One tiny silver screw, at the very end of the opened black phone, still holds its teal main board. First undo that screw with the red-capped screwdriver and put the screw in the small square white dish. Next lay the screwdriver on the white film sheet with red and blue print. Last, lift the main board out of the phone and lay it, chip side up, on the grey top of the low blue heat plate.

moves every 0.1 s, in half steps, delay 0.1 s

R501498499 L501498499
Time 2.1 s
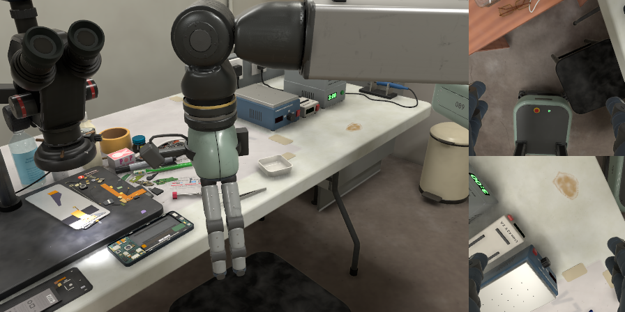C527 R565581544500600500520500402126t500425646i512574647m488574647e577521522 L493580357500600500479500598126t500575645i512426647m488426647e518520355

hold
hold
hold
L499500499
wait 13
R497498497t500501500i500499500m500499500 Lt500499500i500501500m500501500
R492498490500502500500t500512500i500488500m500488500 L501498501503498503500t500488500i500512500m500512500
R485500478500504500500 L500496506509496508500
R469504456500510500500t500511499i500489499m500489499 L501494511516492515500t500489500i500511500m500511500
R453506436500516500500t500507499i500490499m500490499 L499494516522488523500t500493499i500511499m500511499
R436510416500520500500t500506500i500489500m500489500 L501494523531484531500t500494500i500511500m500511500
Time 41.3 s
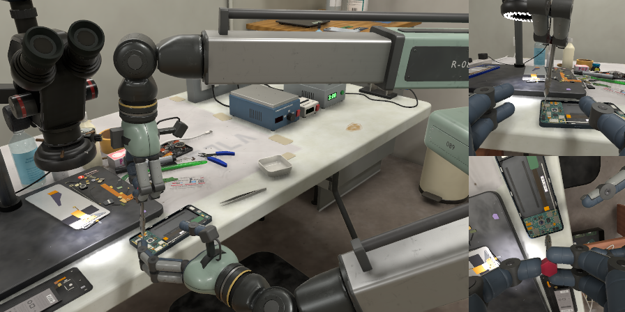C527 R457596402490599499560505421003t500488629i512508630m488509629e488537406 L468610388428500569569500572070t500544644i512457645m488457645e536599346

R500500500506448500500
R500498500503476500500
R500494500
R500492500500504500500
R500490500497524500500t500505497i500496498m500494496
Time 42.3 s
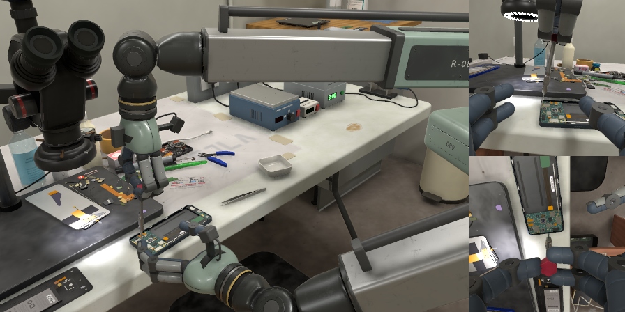C527 R457595402490599498558505418004t500488629i512508631m488509629e488536406 L468610388428500569569500572070t500544644i512457645m488457645e536599345

R500498500486632498500t500508495m500492495
R500498500486632498500t500509495i500493496
R501498499486632498500m500491495
R501498499486632498500
R501498499486634498500
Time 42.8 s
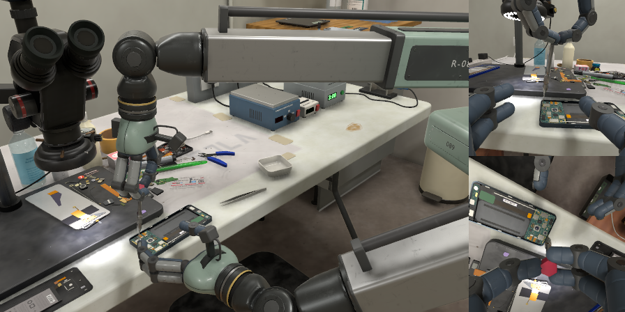C527 R457595402490599499462495408003t500488629i512508631m488509629e488536406 L468610388428500569569500572070t500544644i512457645m488457645e536599346

R500498500486634498500
R500498500486634498500
R500498500486632498500
R501498499486632498500
R501498499487632499500
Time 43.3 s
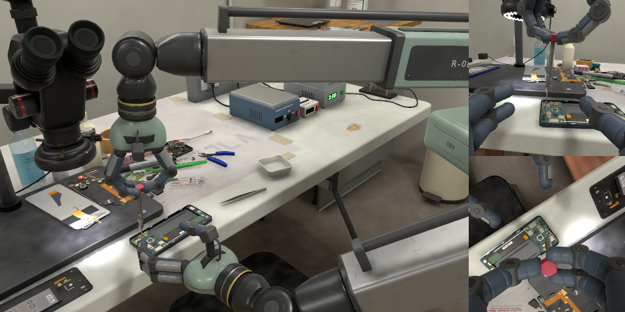C527 R457595401490599499402490485003t500488629i512508631m488509629e488536406 L468610388428500569569500572070t500544644i512457645m488457645e536599346

R501498499487634499500
R501498499487634499500
R500496500486634498500
R499496499486632498500
R499496499486632498500
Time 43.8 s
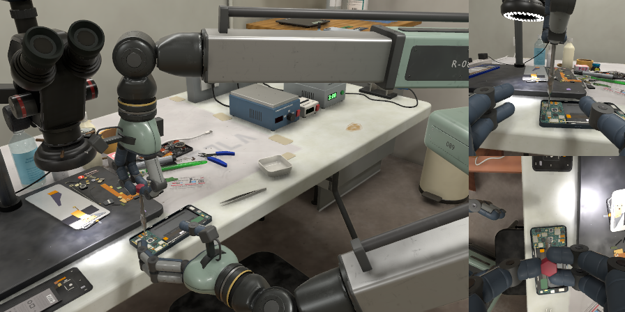C527 R457595401490599499436494577003t500488629i512508631m488509629e488536406 L468610388428500569569500572070t500544644i512457645m488457645e536599346

R499498499486632498500
R497498500486634498500
R499498501487634499500
R497498503487634499500
R499498501487628499500
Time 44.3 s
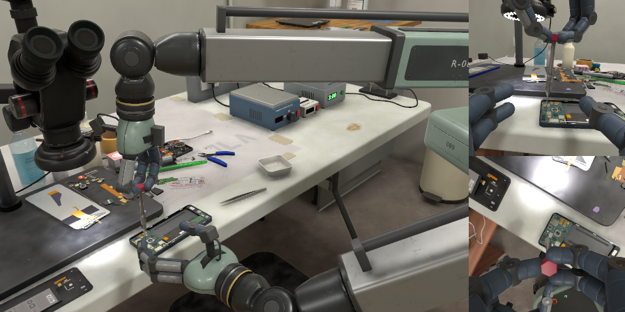C527 R456595401490599499532505595003t500488629i512508631m488509629e487536406 L468610388428500569569500572070t500544644i512457645m488457645e536599346

R499498501489606498500
R500498503491578498500
R500498503494548500500
R501498501497526500500t500507497i500494497m500493496
R501498499500512500500t500506498i500495498m500494497
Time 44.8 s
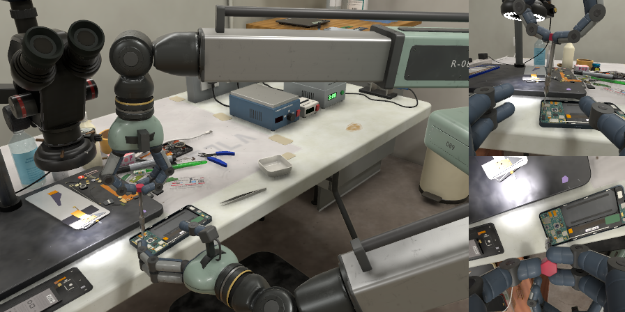C527 R456595402490599499588510547003t500488629i512508631m488509629e487536406 L468610388428500569569500572070t500544644i512457645m488457645e536599346

R501498499500504500500
Rt500506497i500495497
hold
hold
R499496501
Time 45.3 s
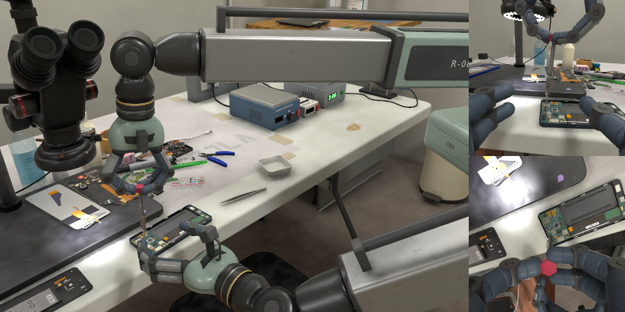C527 R456595402490599499590510543004t500488630i512508631m488509630e487536406 L468610388428500569569500572070t500544644i512457645m488457645e536599346

R496496502
R494496503
R494496503
R497496503
hold
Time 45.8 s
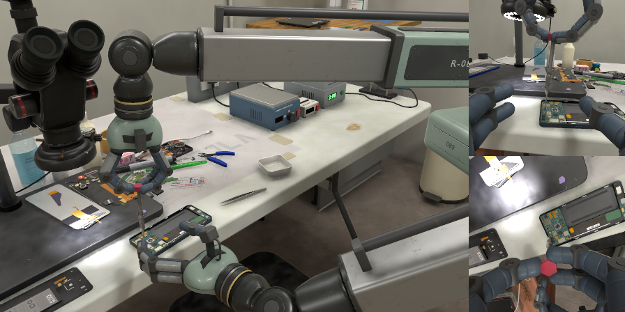C527 R455595402490599499590510543004t500488630i512508631m488509630e486536407 L468610388428500569569500572070t500544644i512457645m488457645e536599346

hold
R501500499500500503500
R501502499
R501506499
R501506499500496500500
R501504499503478500500
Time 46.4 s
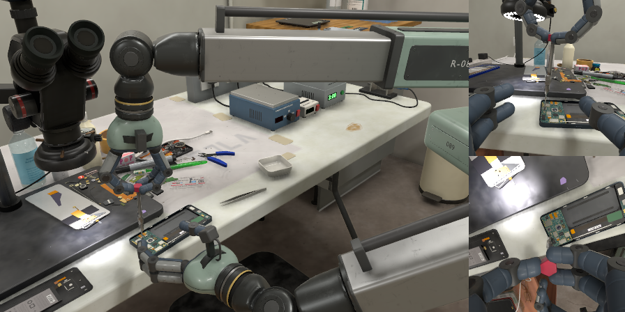C527 R455595402488599499590511543004t500488630i512508631m488509630e487536407 L468610388428500569569500572070t500544644i512457645m488457645e536599346

R501502496504452501500
R503500494510418501500
R504500493513392501500t500507496
R504500493514374502500t500508495i500494497m500493496
R505500494514368502500t500509495m500492496
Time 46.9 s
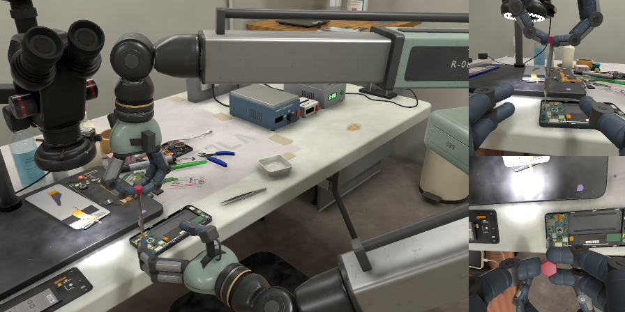C527 R455596401489599499564508577003t500488629i512508631m488509629e487537406 L468610388428500569569500572070t500544644i512457645m488457645e536599346

R507500495516368503500i500493496
R508500497516368503500
R507502498516368503500
R506502500516366501500
R504500501516366501500
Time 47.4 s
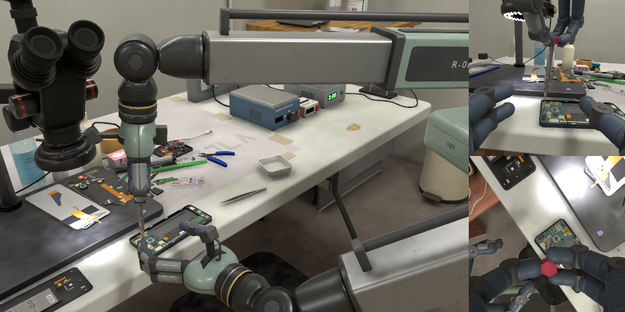C527 R457596400488599499469498595003t500488629i512508631m488509629e489537405 L468610388428500569569500572070t500544644i512457645m488457645e536599346

R506500503517368502500
R504500504516368503500
R504500504516368503500
R504500504516366501500
R503502506516368501500
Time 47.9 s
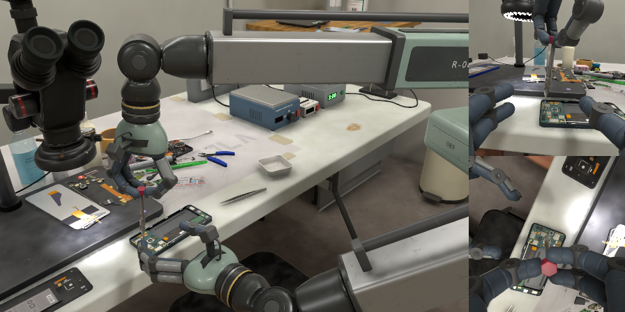C527 R458596401488599499403488523003t500488629i512508630m488509630e490537406 L468610388428500569569500572070t500544644i512457645m488457645e536599346

R502500504516368501500
R500500506516368503500
R499500504516366503500
R499500504517366502500
R499500504517366502500
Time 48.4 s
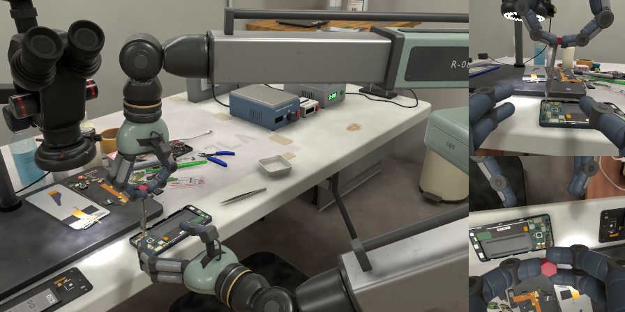C527 R458596402488599498431490429003t500488629i512507630m488509630e490537407 L468610388428500569569500572070t500544644i512457645m488457645e536599346

R497500503517368502500
R497500503516368501500
R496500502516368501500
R496500502516368501500
R494500500514370502500
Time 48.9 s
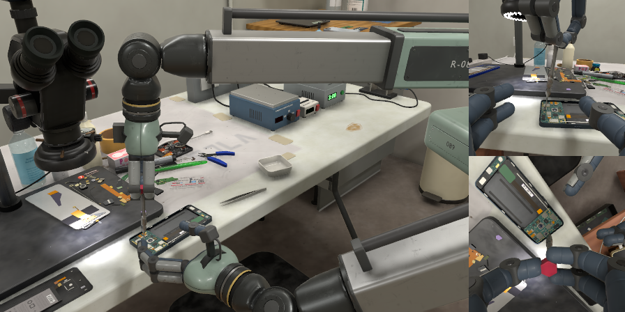C527 R458596403489599499525501403003t500488629i512507630m488509630e489537407 L468610388428500569569500572070t500544644i512457645m488457645e536599346

R496500499513390504500
R496500499510414504500
R499500499507450501500
R499498499503476500500
R499494499
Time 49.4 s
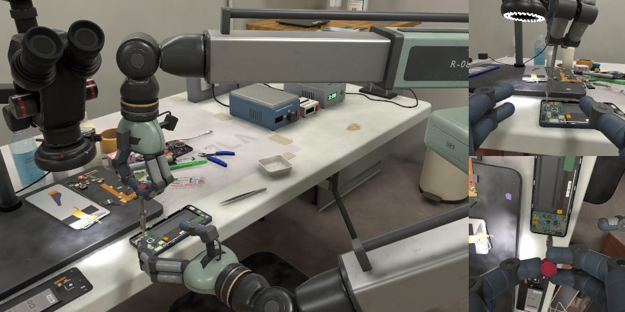C527 R457596403488599499585509448003t500488629i512507630m488509630e489537407 L468610388428500569569500572070t500544644i512457645m488457645e536599346

R500490500500502500500
R503490500497524500500t500506497i500496499m500494496
R503492500494548500500
R504496498490582499500
R504498498487608499500i500495497
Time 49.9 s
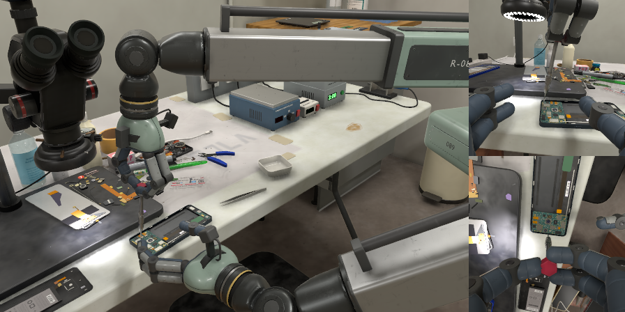C527 R457595403488599498580509440003t500488629i512508631m488509630e489536407 L468610388428500569569500572070t500544644i512457645m488457645e536599346

R504498498486626498500m500493496
R504498498484632497500t500508496i500494497m500492496
R506498497484632497500t500509495i500493496m500492495
R506500497483632498500m500491495
R504498496484632499500
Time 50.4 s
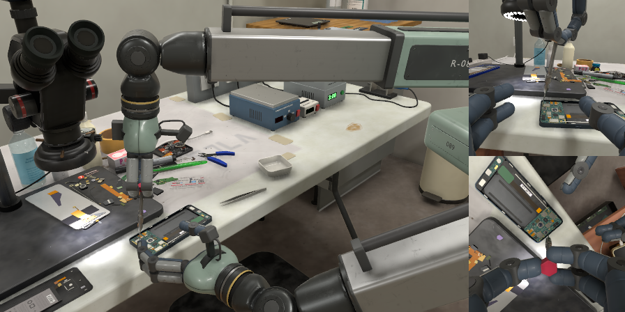C527 R458595403489599499501499400003t500488629i512508631m488509629e489536407 L468610388428500569569500572070t500544644i512457645m488457645e536599346

R501498496484634499500
R501498496484634497500
R501498496484634497500
R500498494483632498500
R500498494484632499500
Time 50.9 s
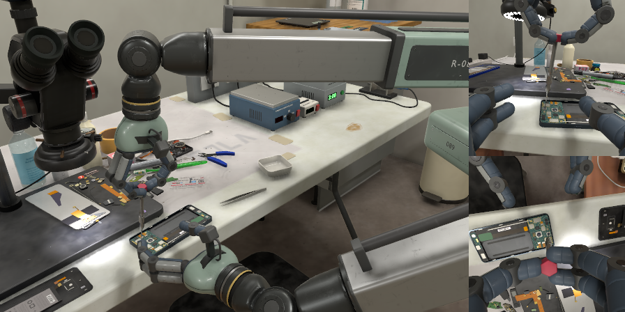C527 R458595402489599499416490447003t500488629i512508631m488509629e490536406 L468610388428500569569500572070t500544644i512457645m488457645e536599346

R498498496484632499500
R497498497484632497500
R497496497484632497500
R496496499484634497500
R496496499484634499500
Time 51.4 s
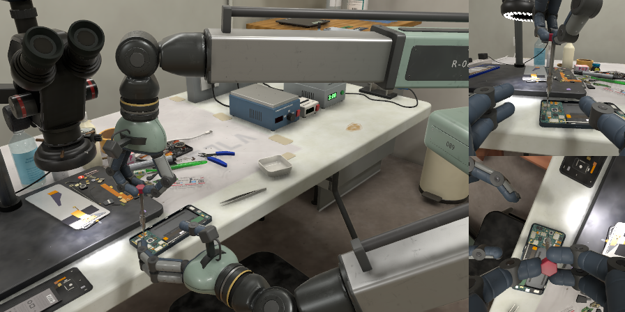C527 R457595401489599498416491554003t500488629i512508631m488509629e489536405 L468610388428500569569500572070t500544644i512457645m488457645e536599346

R494498497484634499500
R496498499484632499500
R494498500484632497500
R494496503484632497500
R493496505486634498500
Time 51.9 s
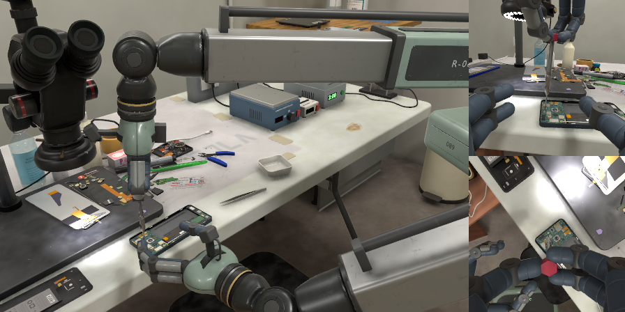C527 R456595400488599498492501600003t500488629i512508631m488509629e488536405 L468610388428500569569500572070t500544644i512457645m488457645e536599346

R495496506486634498500
R497498506486628498500
R499498507487606499500
R502498504490578499500
R500498503494548500500
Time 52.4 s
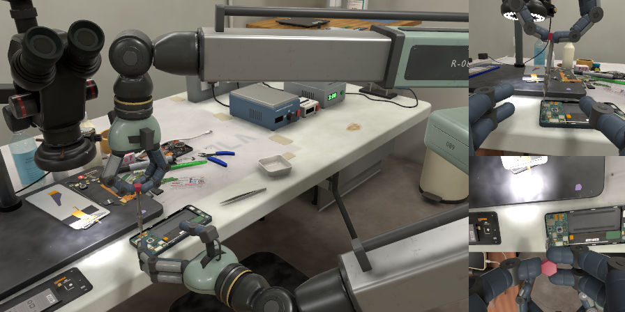C527 R455595402489599499578510562003t500488629i512508631m488509629e487536406 L468610388428500569569500572070t500544644i512457645m488457645e536599346

R500498500497526500500t500507496m500493496
R500498500t500506497i500495497m500494497
R501498499500504500500
hold
hold
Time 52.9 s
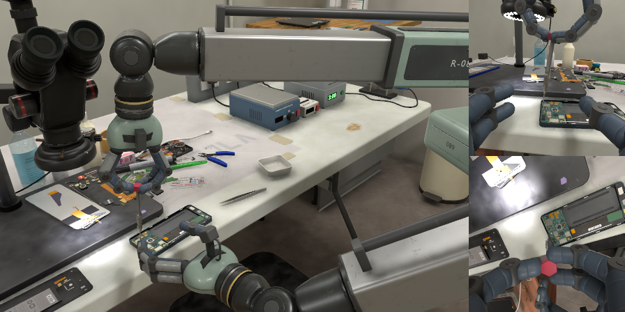C527 R455595402488599499590511543003t500488630i512508631m488509630e487536407 L468610388428500569569500572070t500544644i512457645m488457645e536599346

hold
R503498500
R504498501
R506498503
R506500503
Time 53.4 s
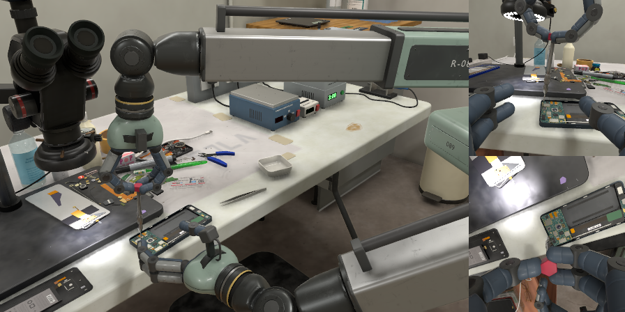C527 R455595402488599499590511543003t500488630i512508631m488509630e487536406 L468610388428500569569500572070t500544644i512457645m488457645e536599346

hold
R503498500
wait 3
R501500499
R501502499
R501504499
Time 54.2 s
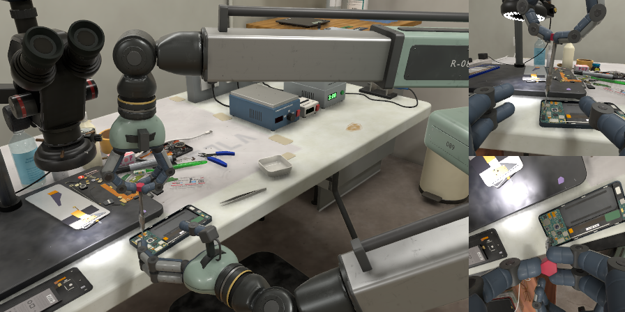C527 R456595402488599499590511543003t500488630i512508631m488509630e488536407 L468610388428500569569500572070t500544644i512457645m488457645e536599346

R501504499500496500500
R501504499503478500500
R501502499506452500500
R501500496510418501500
R501500496511392502500t500507496i500494497m500493496
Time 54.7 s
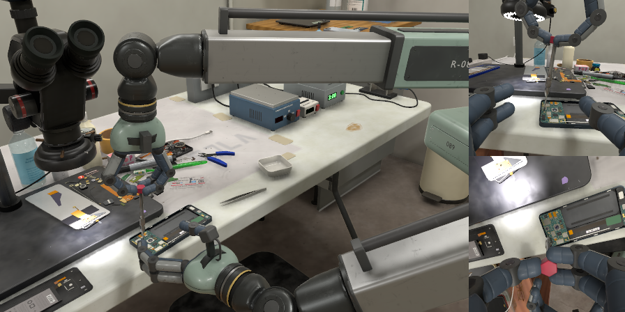C527 R456596402488599499584511553003t500488629i512508631m488509630e488537407 L468610388428500569569500572070t500544644i512457645m488457645e536599346

R503500494514374502500t500508496m500492496
R504500496516368503500t500509495i500493496m500492495
R504500496517366502500
R504502498517368502500
R504500498516368501500
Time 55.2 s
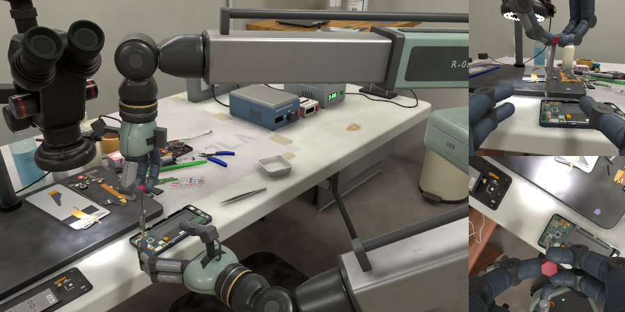C527 R457596401488599499509502600003t500488629i512508631m488509629e489537406 L468610388428500569569500572070t500544644i512457645m488457645e536599346

R503500500514368502500
R503500500514366502500
R503500503516366503500
R504500501517366502500
R503500500517368502500
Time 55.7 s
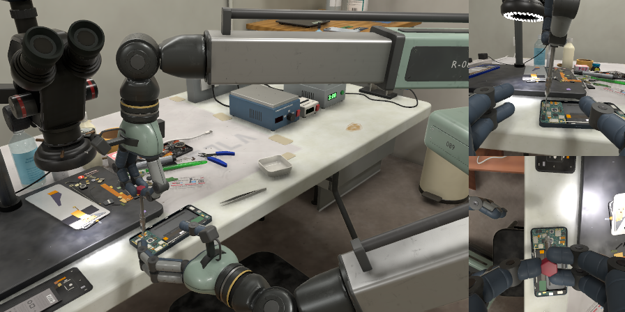C527 R457596401488599498420491559003t500488629i512508631m488509629e489537406 L468610388428500569569500572070t500544644i512457645m488457645e536599346

R503500500516368501500
R501500501516368501500
R500500503514368502500
R500500503516368503500
R500500503516366503500
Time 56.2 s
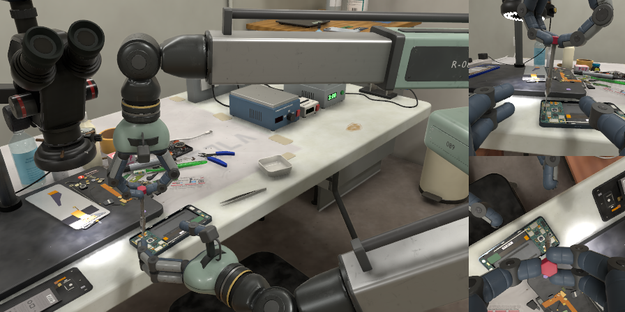C527 R458596401489599498408489462003t500488629i512508631m488509629e490537406 L468610388428500569569500572070t500544644i512457645m488457645e536599346

R501500501517366502500
R501500501517366502500
R500500503517368502500
R499500501514368502500
R499500501516368501500
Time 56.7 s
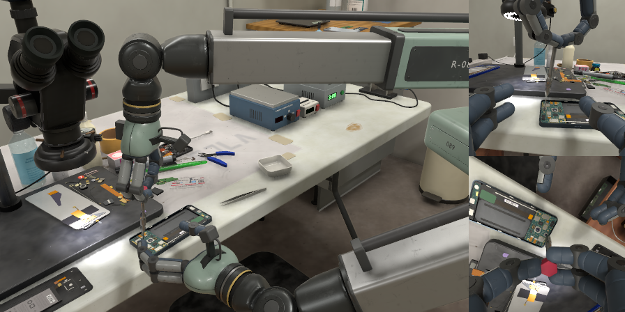C527 R458596402488599499484497401003t500488629i512508630m488509629e490537406 L468610388428500569569500572070t500544644i512457645m488457645e536599346

R497500500516366501500
R497500500516370503500
R499500499513390504500
R500500500510416501500
R500498500506450500500
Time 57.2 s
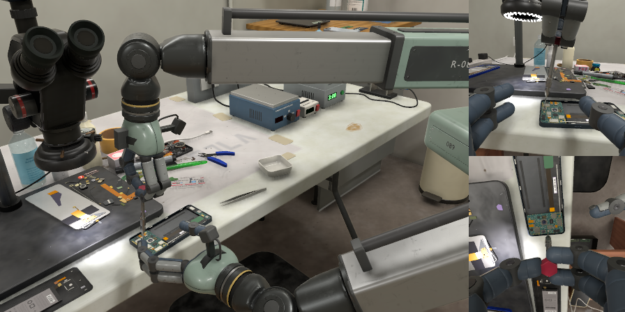C527 R457596402488599498573508432003t500488629i512508630m488509629e490537407 L468610388428500569569500572070t500544644i512457645m488457645e536599346

R499498499503476500500
R500494500
R501490499500502500500t500506497i500495498m500494497
R501490499497522500500
R501492499494548500500
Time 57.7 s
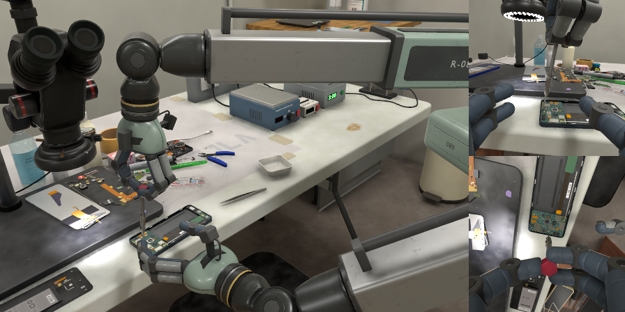C527 R457596402489599499586509450003t500488629i512508631m488509629e489537407 L468610388428500569569500572070t500544644i512457645m488457645e536599346

R501496499490582499500
R503498500487610499500
R504498498486626498500i500494497
R504498498486632498500t500508496i500494496m500493496
R503498497484632497500i500493496m500492496
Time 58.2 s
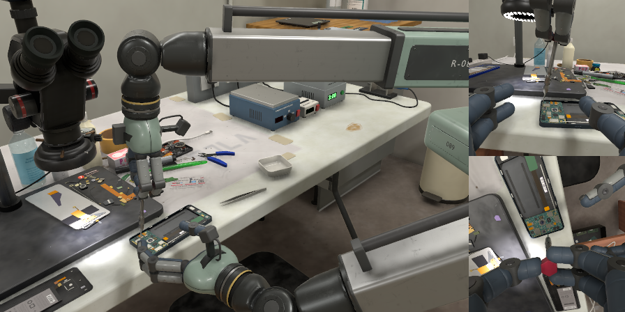C527 R458595402488599499531502405003t500488629i512508631m488509630e490536406 L468610388428500569569500572070t500544644i512457645m488457645e536599346

R501498499483632498500t500509495
R500498497483632498500m500492495
R500498497484634499500
R500498497486634498500
R500498497486632498500
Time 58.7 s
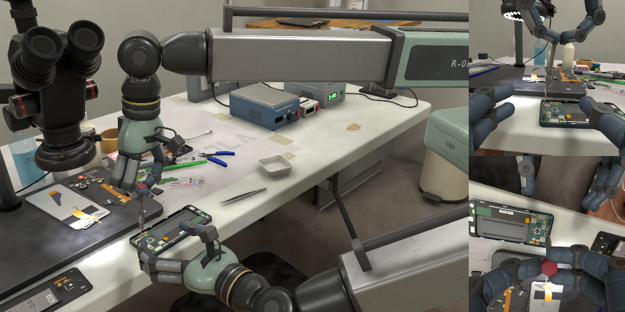C527 R458595402488599498444492418003t500488629i512508631m488509630e490536406 L468610388428500569569500572070t500544644i512457645m488457645e536599346

R500498500483632498500
R499498499483632498500
R499498499483634498500
R499498499486634498500
R499496499486632498500
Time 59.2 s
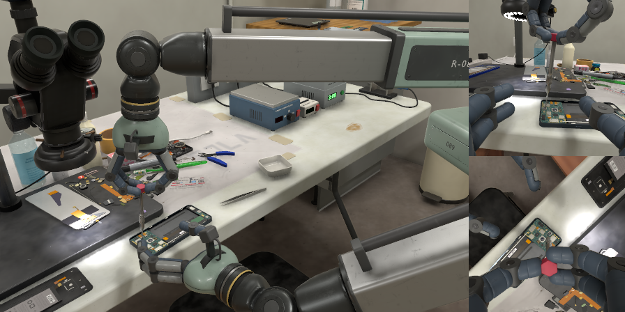C527 R457595401488599498402489516003t500488629i512508631m488509629e489536406 L468610388428500569569500572070t500544644i512457645m488457645e536599346

R499496499486632498500
R499496499484632499500
R499498499484634499500
R497498500483634498500
R496498502483632498500
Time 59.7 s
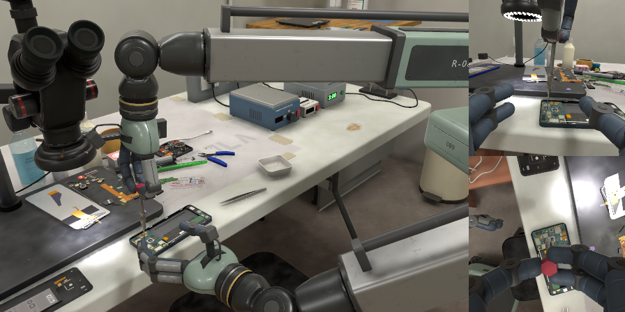C527 R457595401488599499453495588003t500488629i512508631m488509629e489536405 L468610388428500569569500572070t500544644i512457645m488457645e536599346

R497498503483632498500
R499498504486632498500
R499498504486634498500
R499498504486628498500
R500498503487606499500
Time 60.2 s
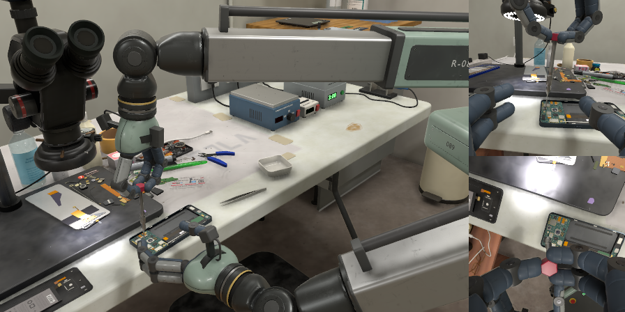C527 R456595402488599499550507586003t500488629i512508631m488509629e488536406 L468610388428500569569500572070t500544644i512457645m488457645e536599346

R500498503490578499500
R501498501493548499500
R501496501497526500500t500507496m500493496
R501496501500512500500t500506497i500495497m500494497
hold
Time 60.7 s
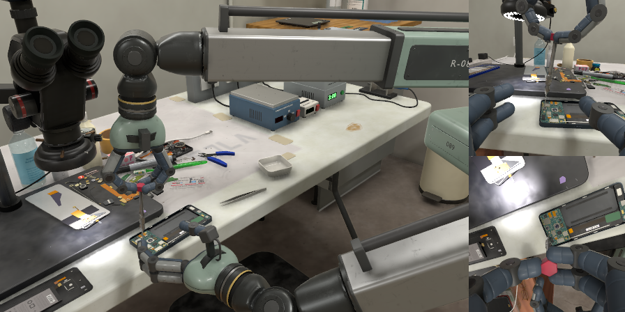C527 R456595402488599498589511544003t500488629i512508631m488509629e488536407 L468610388428500569569500572070t500544644i512457645m488457645e536599346

hold
hold
R501500499
R500502497
R500506497
R500508497500496500500
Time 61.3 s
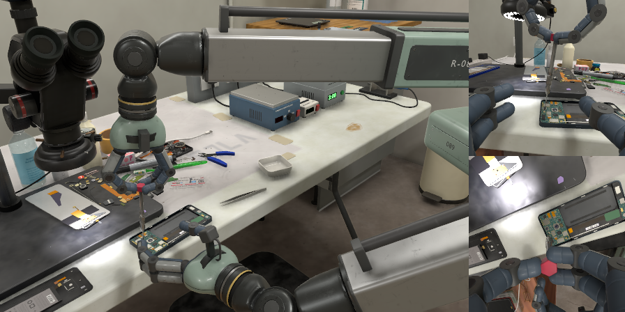C527 R456595402488599499590511543003t500488630i512508631m488509630e488536406 L468610388428500569569500572070t500544644i512457645m488457645e536599346

R501506499503480500500
R501502499504456501500
R500500497507424501500t500507496i500494497m500493496
R501500496511400502500t500508495i500493496m500492496
R501500496514384502500t500509495
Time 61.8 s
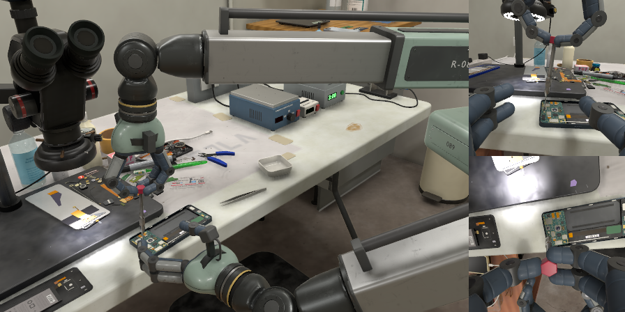C527 R456596402488599498572510568003t500488629i512508631m488509630e488537406 L468610388428500569569500572070t500544644i512457645m488457645e536599346

R504502496514380502500
R503502497516378501500
R504502498514378502500
R504502498514378502500
R503502500514378502500
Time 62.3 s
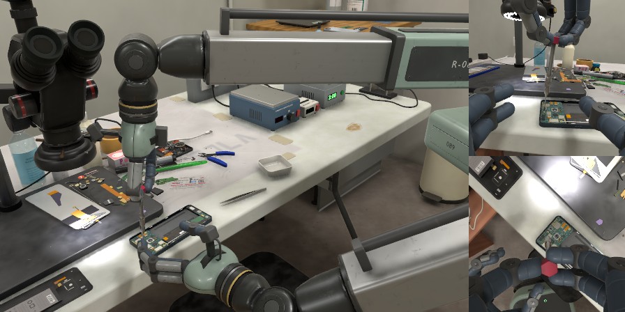C527 R457596401488599499489500599003t500488629i512508631m488509630e489537406 L468610388428500569569500572070t500544644i512457645m488457645e536599346

R503502500514378502500
R501502501514378502500
R503502503514378502500
R501502501516378501500
R501502501516378501500
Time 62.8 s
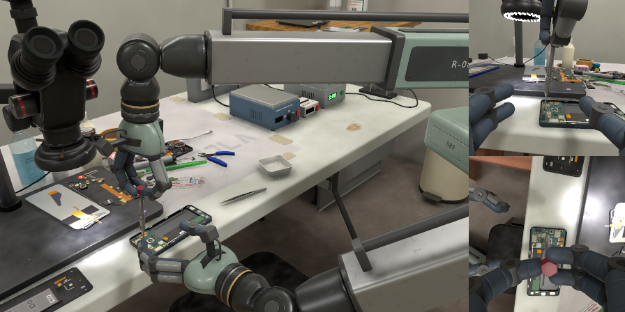C527 R457596401488599498414490550003t500488629i512508630m488509630e489537406 L468610388428500569569500572070t500544644i512457645m488457645e536599346

R501502501514378502500
R501502501514378502500
R501500501514380502500
R500500503514380502500
R500502503514382502500
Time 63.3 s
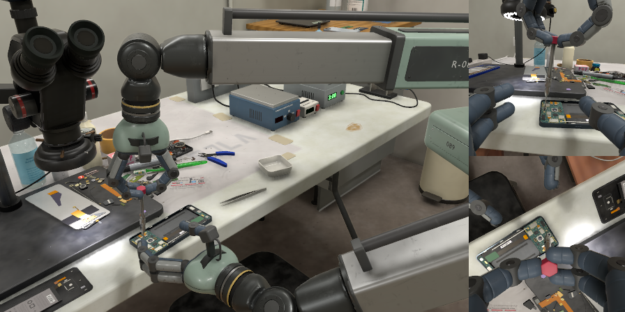C527 R458596401488599498409488460003t500488629i512508630m488509630e490537406 L468610388428500569569500572070t500544644i512457645m488457645e536599346

R500502503513398501500
R500502500510422501500
R500500500506454500500
R500498500503478500500
R500494500
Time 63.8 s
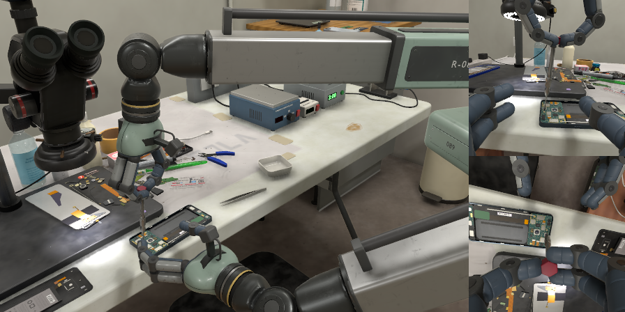C527 R458596401488599499450493414003t500488629i512508630m488509630e490537406 L468610388428500569569500572070t500544644i512457645m488457645e536599346

R500490500m500491495
R500484500t500506497i500495498m500493496
R500480500
R500484500
hold
